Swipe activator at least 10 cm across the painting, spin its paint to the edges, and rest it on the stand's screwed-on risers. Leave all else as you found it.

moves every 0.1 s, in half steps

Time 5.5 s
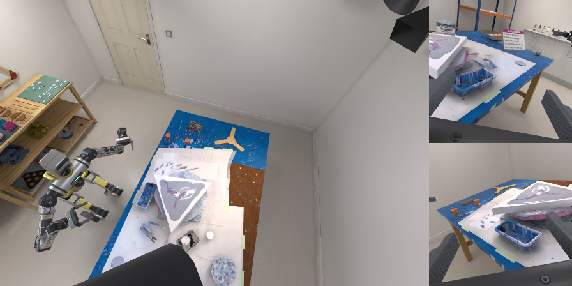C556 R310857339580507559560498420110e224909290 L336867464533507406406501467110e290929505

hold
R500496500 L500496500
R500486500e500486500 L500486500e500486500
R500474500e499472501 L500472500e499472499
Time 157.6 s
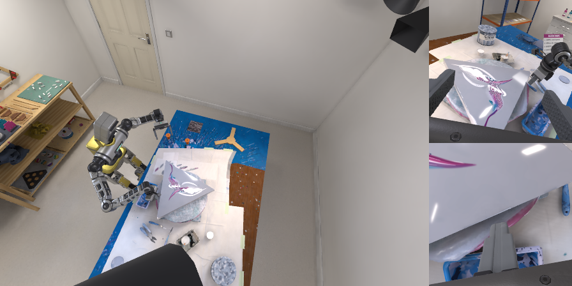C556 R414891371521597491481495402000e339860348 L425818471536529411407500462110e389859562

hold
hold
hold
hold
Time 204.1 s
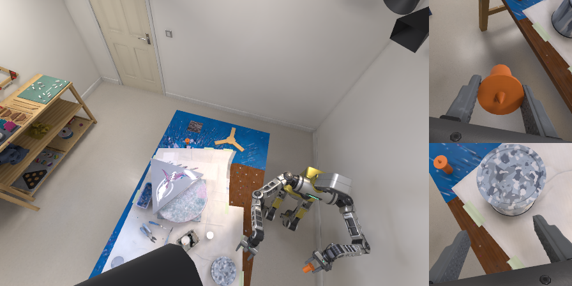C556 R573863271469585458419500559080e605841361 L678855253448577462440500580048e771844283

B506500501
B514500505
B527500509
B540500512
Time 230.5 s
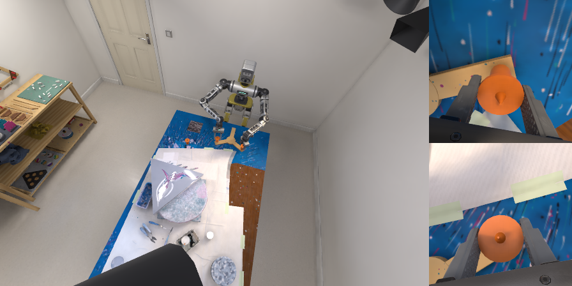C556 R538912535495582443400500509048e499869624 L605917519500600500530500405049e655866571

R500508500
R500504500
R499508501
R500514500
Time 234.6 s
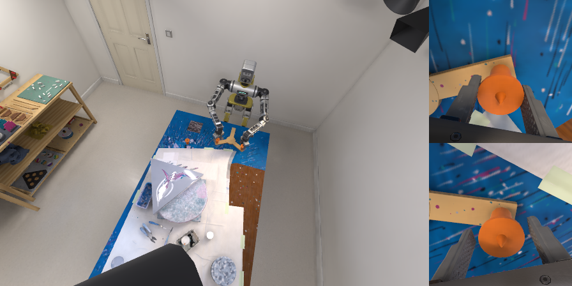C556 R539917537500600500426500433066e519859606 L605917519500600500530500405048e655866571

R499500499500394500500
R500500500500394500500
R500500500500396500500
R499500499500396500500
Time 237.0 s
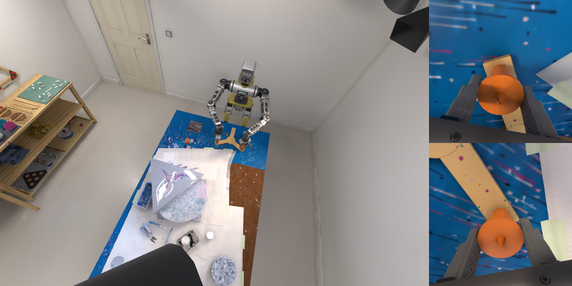C556 R539917537500600500481500402048e519858606 L605917519500600500401500484048e656862570

R500506500500612500500 L497504497499612501500
R500506500499612501500 L497504497499612501500
R500506500499614501500 L497504497499614501500
R500506500499614501500 L496504499500614500500
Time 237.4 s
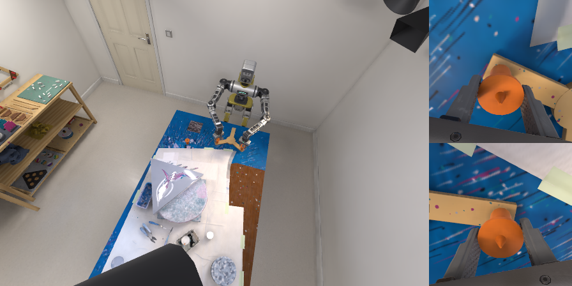C556 R539917537500600500414500450048e519859606 L605917519500600500423500563048e657860569

R500506500499612501500 L496504499500612500500
R500506500499612501500 L496504499499612501500
R501506501499612501500e502516504 L497504500499612501500
R501506501500612500500 L496504502500614500500e497504500
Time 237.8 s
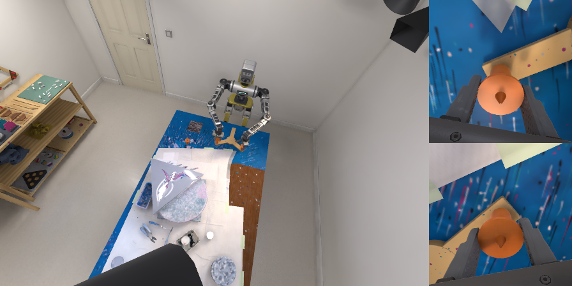C556 R539917537500600500405500531048e519861606 L605918519500600500496500600048e657859569

R501506501500614500500 L496504502500614500500
R501506501500614500500 L496504502500612500500
R501506501500612500500 L496504502500612500500
R503506500500612500500 L497504503500614500500
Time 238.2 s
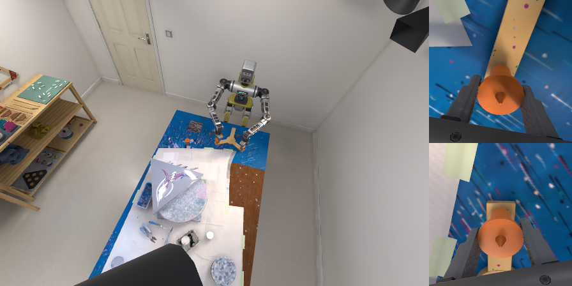C556 R539917537500600500460500592048e520863607 L605918519500600500572500569048e657858569

R503506500500612500500 L497504503500614500500
R503506500500612500500 L497504503500612500500
R503506500500612500500 L497504503500612500500
R503506500500614500500 L499504501500614500500
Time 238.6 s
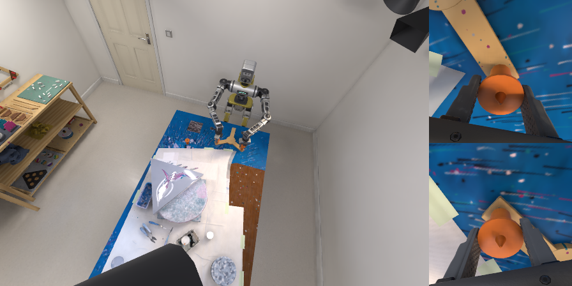C556 R539917537500600500542500591048e521864607 L605918519500600499600500492048e657857569

R501506499500588500514 L499504501501588499514
R501506499500542500500 L500504503501542499500
L500500500500512500500
L500498500
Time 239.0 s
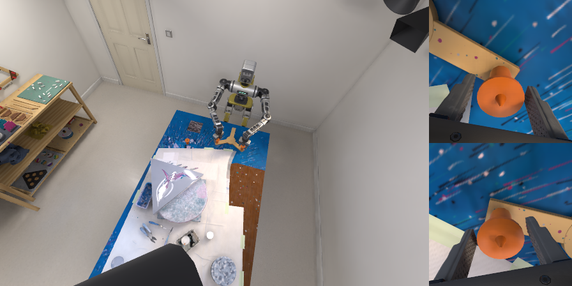C556 R539918537499600500574500567062e521865607 L605918519500600500588500453062e657857569

R500500500500476500500 L500498500500474500500
R500498500500430500500 L499496499500428500500
R500494500500398500500 L499496499500398500500
R500496500500390500500 L500498500500390500500
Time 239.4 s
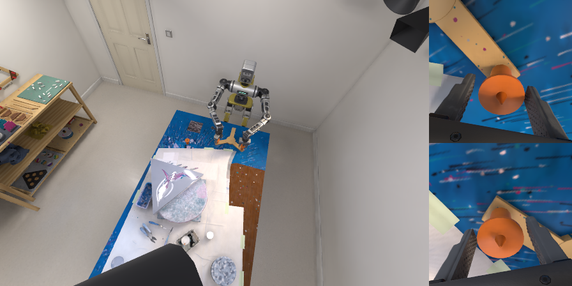C556 R539917537500600500537500593062e521864607 L605917519500600500600500497062e657857569

R500500500500388500500 L500500500500388500500
R500500500500388500500 L500500500500388500500
R500500500500388500500 L500500500500388500500
R500500500500388500500 L500500500500388500500
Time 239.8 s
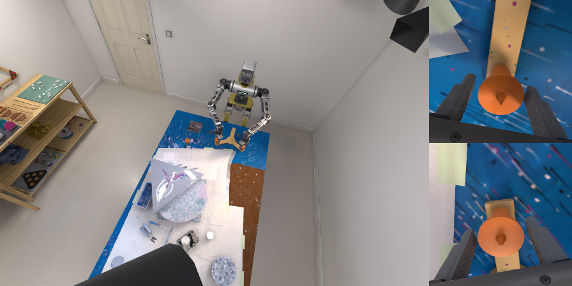C556 R539917537500600500455500589062e520862607 L605917519500600500568500573062e657858569

R497500500500388500500 L500502500499388501500
R500500500500388500500 L500500500499388501500
R500500500500388500500 L500500500500388500500e497514503
R500500500500388500500 L500500500500390500500
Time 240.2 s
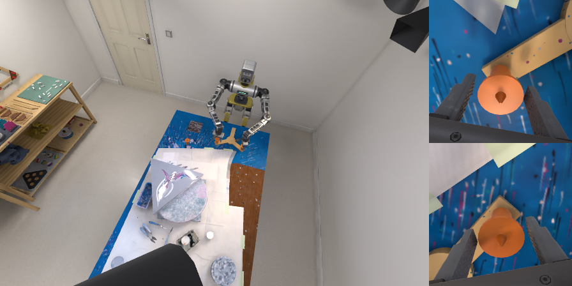C556 R539917537500600500403500525062e519860606 L605917519500600500490500599062e657859569

R500500500500390500500 L500502500500390500500
R500500500500390500500 L500500500500388500500
R500500500500414500500 L499500501500412500500
R500500500500458500500 L500500500500458500500
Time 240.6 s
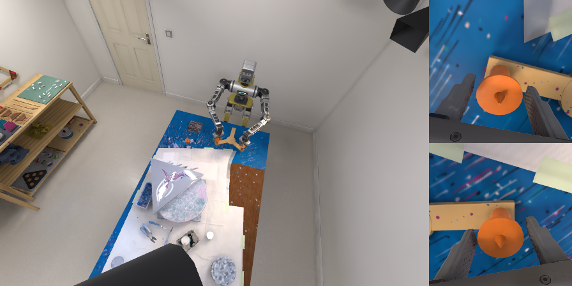C556 R539917537500600500413500451062e519859606 L605917519500600500423500564062e657861570

hold
hold
R500500500500454500500 L500500500500454500500
R500500500500406500500e501502499 L500500500500406500500
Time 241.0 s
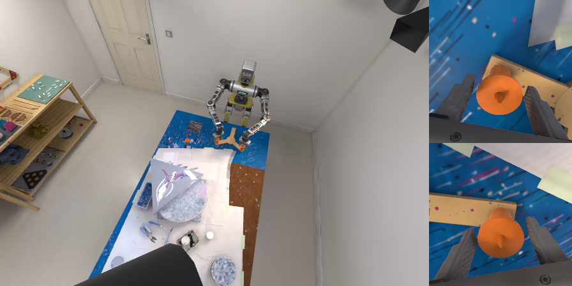C556 R539917537500600500424500435062e519859606 L605917519500600500413500549062e657861570

R500500500500390500500 L500500500500390500500
R500502500500388500500 L500500500500388500500
R500500500500388500500 L500500500500388500500
R500500500500388500500 L500500500500388500500
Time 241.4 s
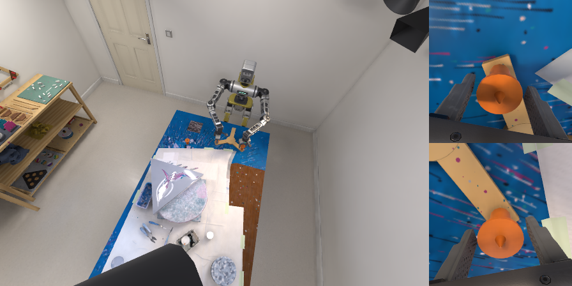C556 R539917537500600500497500400062e519858606 L605917519500600500405500467062e656863570

R500500500500388500500 L500500500500388500500
R500500500500388500500 L500500500500388500500
R500500500500388500500 L500502500500388500500
R500500500500396500460 L500500500500396500460
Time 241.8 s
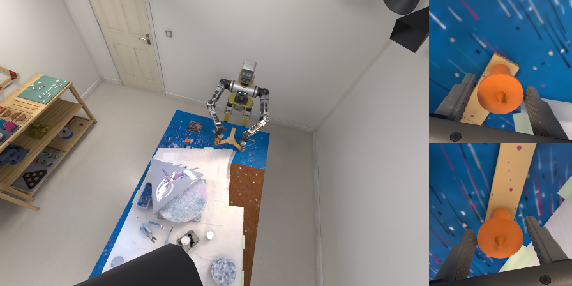C556 R539917537500600500574500432062e518857606 L605917519500600500462500407062e656864571

R500500500500436500460 L500500500500436500460
R500500500500478500460 L500500500500478500460
R500500500500496500490 L500500500500496500490
R500500500500508500490 L500500500500508500490
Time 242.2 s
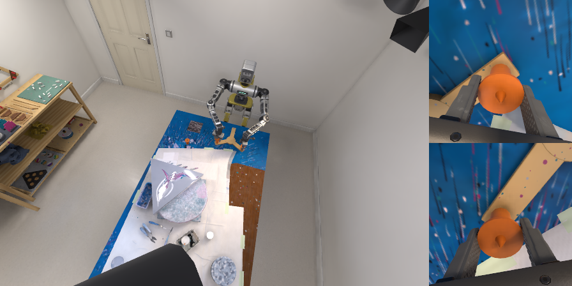C556 R539917537500600500590500456048e518857606 L605917519500600500490500400049e655865571

R500500500500548500490 L500500500500548500490
R500500500500590500500 L500500500500590500500
R500500500500608500500 L500502500500608500500
R500500500500612500500 L500502500500612500500
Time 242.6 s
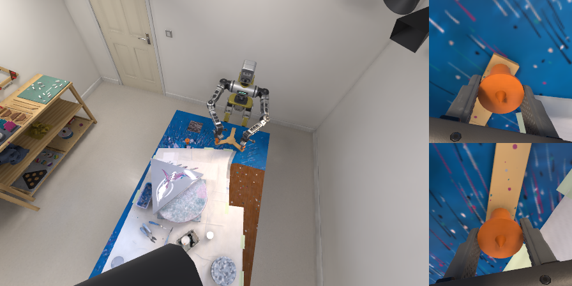C556 R539917537500600500553500415048e518857606 L605917519500600500439500421049e656863570

R500500500500612500500 L500502500500612500500
R500500500500612500500 L500502500500612500500
R500500500500612500500 L500502500500612500500
R500500500500612500500e503514503 L499502499500612500500
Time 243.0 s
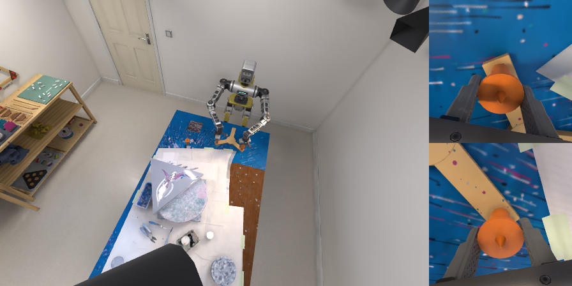C556 R539918537500600500471500404048e519858606 L605917519500600500400500494049e657862570

R500500500500612500500 L499502499500612500500
R500500500500612500500 L499502499500612500500
R501500499500612500500 L500502500500612500500
R501502499500612500500 L497502500500612500500
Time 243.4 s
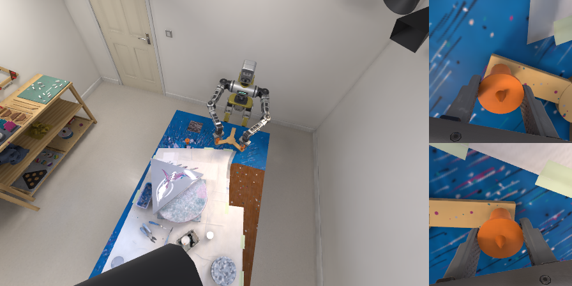C556 R539918537500600500409500459048e519860606 L605917519500600500429500571049e657860569

R500502500500612500500 L497502500500612500500
R500502500500610500500 L497502500500612500500
R501502499500610500500 L497502500500612500500
R501502499500612500500 L497502503500612500500
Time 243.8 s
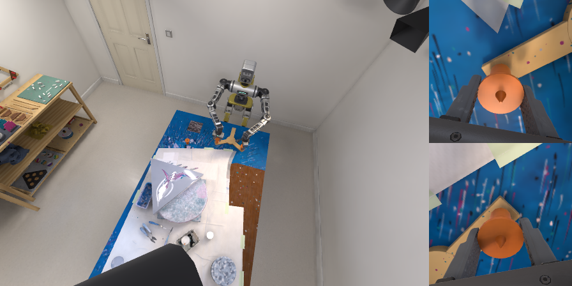C556 R539918537500600500409500541048e520861606 L605917519500600500506500600049e657858569

R501502499500612500500 L497502503500612500500
R501502499500612500500 L497502503500614500500
R503502500500612500500 L496502502500614500500
R503502500500612500500 L497504503500612500500
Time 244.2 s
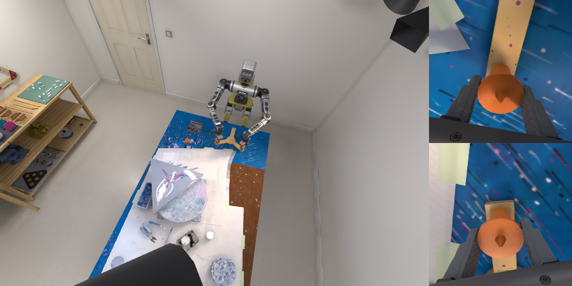C556 R539918537500600500470500596048e520863606 L605918519500600500579500561049e657857569

R503502500500612500500 L497504503500612500500
R503502500500612500500 L497504503500612500500
R501502499500612500500 L497504503500612500500
R501502499500604500514 L497504503500606500514
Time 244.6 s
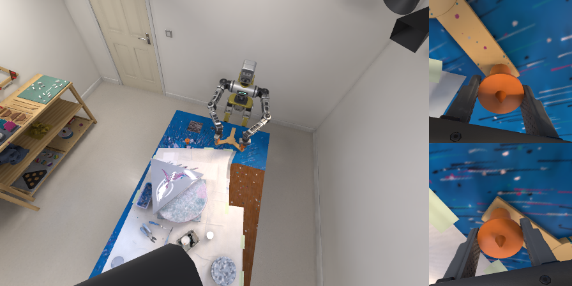C556 R539918537500600500552500585048e521864607 L605918519500600500598500481049e657856569

R501502499499564501500 L500504503500566500500
R500502500500522500500 L500504503
hold
R500500500500492500500 L500498500500492500500
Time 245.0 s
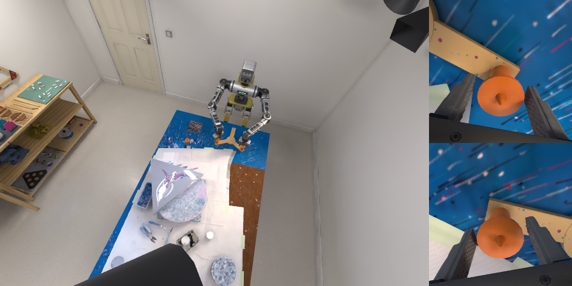C556 R539918537500600500574500567062e521865607 L605918519500600500589500454063e657856569

R500498500500452500500 L500498500500454500500e499510501
R500496500500410500500 L500496500500412500500
R500498500500392500500 L500498500500392500500
R500500500500390500500 L500500500500388500500
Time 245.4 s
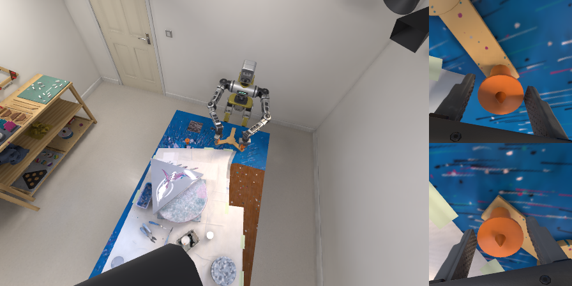C556 R539918537500600500527500596062e521863607 L605917519500600500600500507063e657857569

R500500500500388500500 L500502500500388500500
R500500500500388500500e499500501 L500500500499388501500
R500500500500388500500 L499500499499388501500
R500500500500388500500 L500500500500388500500
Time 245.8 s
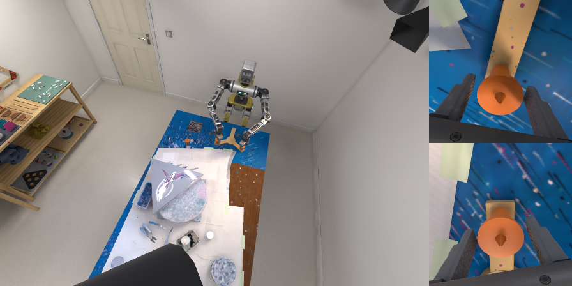C556 R539918537500600500446500584062e520863606 L605918519500600500560500580063e657859569

R499498499500388500500 L499500501500388500500
R500500500500388500500 L500500500500388500500
R500502500500388500500 L500500500500388500500
R500500500500388500500 L500500500500388500500
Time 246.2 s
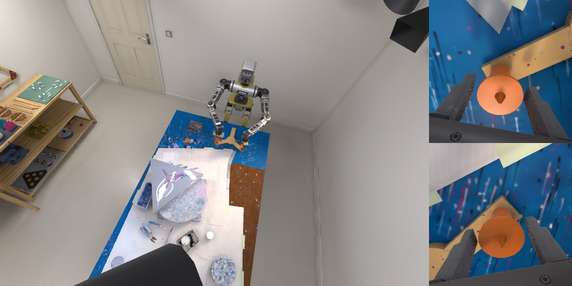C556 R539918537500600500401500515062e520861606 L605918519500600500480500598063e657860569

R500500500500390500500 L500500500500388500500
R500500500500390500500 L500500500500388500500
R500500500500388500500 L500500500500388500500
R500500500500388500500 L500500500500388500500
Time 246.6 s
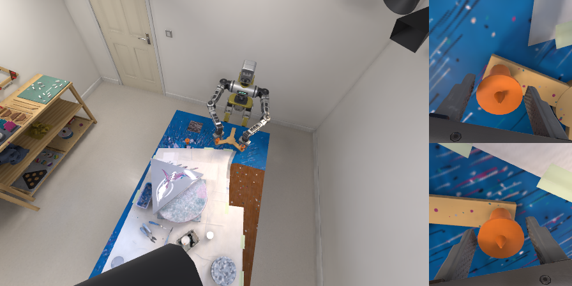C556 R539918537500600500423500436062e519859606 L605918519500600500413500549063e656861570

R500500500500388500500 L500500500500388500500
R500500500500388500500 L500500500500390500500
R500500500500388500500 L500500500500390500500
R500500500500388500500 L500500500500388500500e496514504
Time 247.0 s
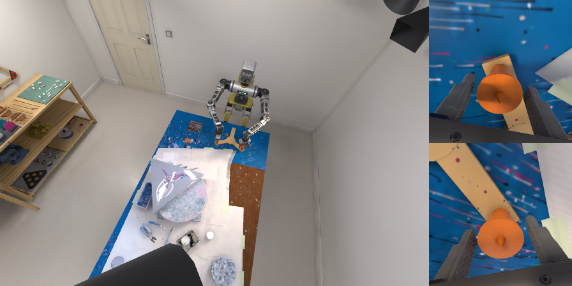C556 R539918537500600500498500400062e518858606 L605918519500600500405500468063e656862570

R500500500500388500500 L500500500500388500500
R500500500501388501500 L500502500500388500500
R500500500501388501500 L500500500500388500500
R500500500501396499460 L500500500500396500460
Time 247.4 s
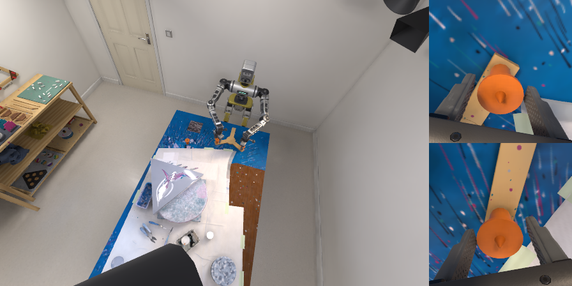C556 R539918537500600500574500432062e518857606 L605918519500600500462500408063e656865571

R500500500500436500460 L500500500500436500460
R500500500500478500460 L500500500500478500460
R500500500500496500490 L500500500500496500490
R500500500500508500490 L500500500500508500490
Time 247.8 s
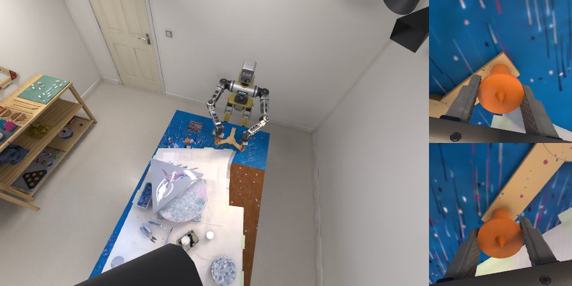C556 R539918537500600500590500456048e518856606 L605918519500600500490500400048e655865571

R500500500500548500490 L500500500500548500490
R500500500500590500500 L500500500500590500500
R500500500500608500500 L500502500500608500500
R500500500500604500500e501510501 L500502500500602500500
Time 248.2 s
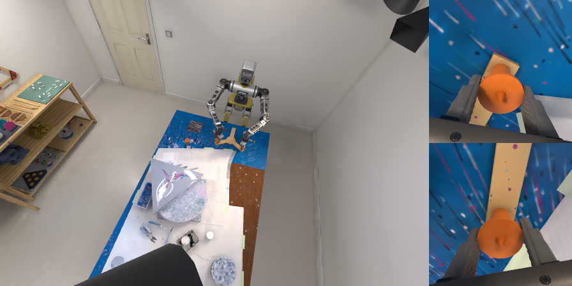C556 R539918537500600500553500415048e518857606 L605918519500600500439500421048e656864570

R500500500500564500500 L500502500500564500500
R500500500500522500500 L500502500500524500500
R500500500500504500500
hold
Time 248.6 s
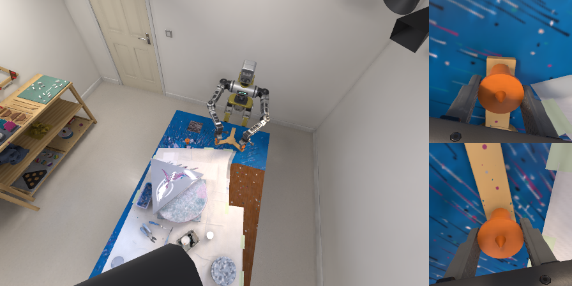C556 R539918537500600500526500403048e519858606 L605918519500600500418500442048e656863570

R500500500500508500500 L500502500500506500500
R500500500500546500500 L500502500499546499500
R500500500500588500500 L500502500499590499500
R500500500500608500500 L499502499500608500500
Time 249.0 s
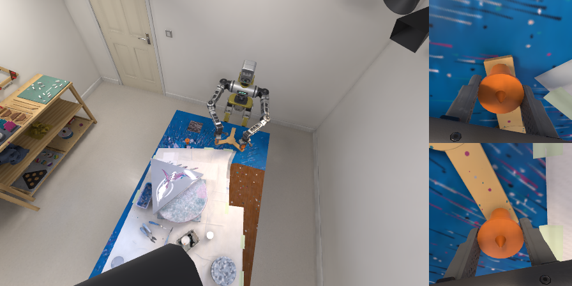C556 R539918537500600500492500400048e519858606 L605918519500600500404500473048e657863570

R500500500500612500500 L499502499500612500500
R500500500500612500500 L499502499500612500500
R500500500500612500500 L499502499500612500500
R500500500500612500500 L499502499500612500500
